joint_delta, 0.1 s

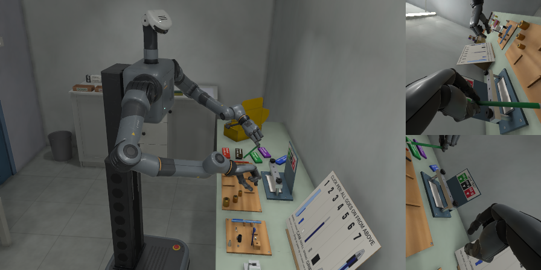R joints 0 62 -36 112 -7 -16 37, 555 -237 150, 53 -4 -85, 67 64 39, 8, tips 16 29 124, 25 63 125, 6 44 75, -13 40 67. L joints 13 57 -40 115 43 -20 -26, 576 142 166, 59 -10 -80, -29 90 -33, 0, tips 16 -38 124, 24 -56 125, 6 -45 65, -13 -42 58. Torso joints 810. Base. Camera 489 -1420 897, -12 90 -41, 99 15 4

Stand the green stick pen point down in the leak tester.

R498501501501500501500501t500500500i500500500m500500500r500500499 L485451511476431554464500t502493498i499507498m500500500r500501501 B500500500
